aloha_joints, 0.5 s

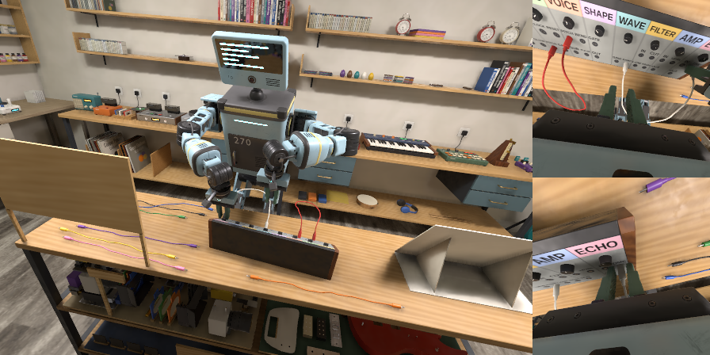R joints 106 -4 -100 53 103 -87 -125, 526 36 110, -17 0 -99, 1 -100 0, 19. L joints 118 40 -99 93 106 -93 -128, 487 214 208, -17 -2 -99, 0 -100 2, 19. Torso joints 475. Base. Camera 1256 368 719, -86 -20 -47, -27 96 8
[2.063, 0.691, -1.730, 1.615, 1.857, -1.617, -2.231, 0.17, 1.842, -0.065, -1.742, 0.922, 1.790, -1.511, -2.187, 0.18, 0.475, 0.000, 0.000, 0.000]

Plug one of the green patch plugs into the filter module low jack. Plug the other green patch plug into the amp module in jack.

[2.063, 0.692, -1.731, 1.616, 1.857, -1.617, -2.230, 0.17, 1.887, -0.036, -1.710, 0.997, 1.800, -1.545, -2.139, 0.17, 0.475, 0.000, 0.000, 0.000]
